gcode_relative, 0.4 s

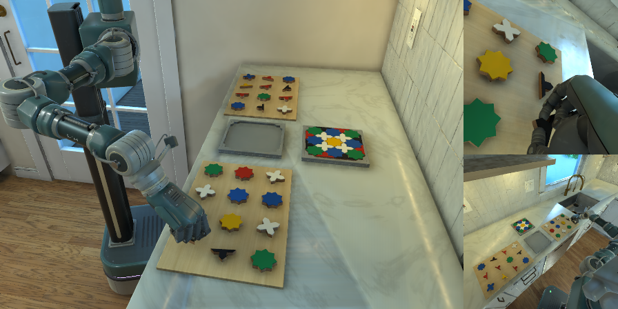R 231 -723 35, -1 0 -100, 80 -60 0, 4, tips 18 33 106, 18 60 108, 6 44 67, -10 40 60, -21 39 54. Base. Camera 246 -1253 610, 12 81 -57, 99 -16 -1

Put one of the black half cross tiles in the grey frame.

G91 G1 X44.8 Y62.7 Z16.7 A-0.1 B-0.1 C3.4 S0.0
M100 (middle) 0.0 0.0 -1.8
M100 (ring) 0.1 0.8 -1.3
M100 (little) -0.3 1.1 -1.9
